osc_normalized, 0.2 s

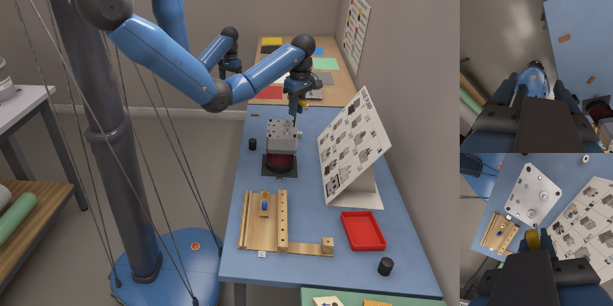R 516 114 1094, -1 1 -100, 70 71 0, 19. L 239 516 1003, 0 0 -100, 88 -47 0, 77. Base. Camera 430 -914 1650, -12 80 -59, 99 12 -3

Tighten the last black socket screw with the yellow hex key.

[0.018, -0.065, -0.048, -0.001, -0.010, 0.634, 0.99, 0.000, 0.000, 0.000, 0.000, 0.000, 0.000, -0.65, 0.000, 0.000, 0.000]
